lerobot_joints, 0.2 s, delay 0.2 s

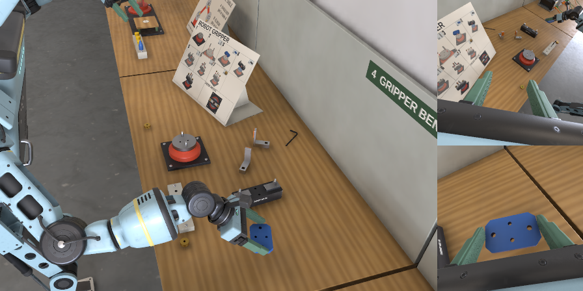R joints 45 39 -17 77 -158 54 27, 649 -490 99, 73 -22 -64, -29 -96 -1, 87. L joints 60 83 -28 100 -54 67 -45, 466 393 370, 44 -69 -57, -84 -54 0, 60. Torso joints 489. Base. Camera 345 -1103 938, 23 75 -63, 96 -29 1
{"right_j1.pos": 45.4, "right_j2.pos": 38.8, "right_j3.pos": -17.4, "right_j4.pos": 77.4, "right_j5.pos": -157.7, "right_j6.pos": 54.3, "right_j7.pos": 27.1, "right_grip.pos": 79, "left_j1.pos": 59.6, "left_j2.pos": 83.0, "left_j3.pos": -27.6, "left_j4.pos": 100.5, "left_j5.pos": -54.3, "left_j6.pos": 67.3, "left_j7.pos": -44.7, "left_grip.pos": 54, "t1.pos": 489.5, "forward.pos": 0.0, "left.pos": 0.0, "turn_left.pos": 0.0}

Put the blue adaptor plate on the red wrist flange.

{"right_j1.pos": 41.5, "right_j2.pos": 37.1, "right_j3.pos": -18.9, "right_j4.pos": 96.1, "right_j5.pos": -162.9, "right_j6.pos": 67.4, "right_j7.pos": 34.7, "right_grip.pos": 70, "left_j1.pos": 59.6, "left_j2.pos": 83.0, "left_j3.pos": -27.6, "left_j4.pos": 100.5, "left_j5.pos": -54.3, "left_j6.pos": 67.3, "left_j7.pos": -44.7, "left_grip.pos": 54, "t1.pos": 489.4, "forward.pos": 0.0, "left.pos": 0.0, "turn_left.pos": 0.0}
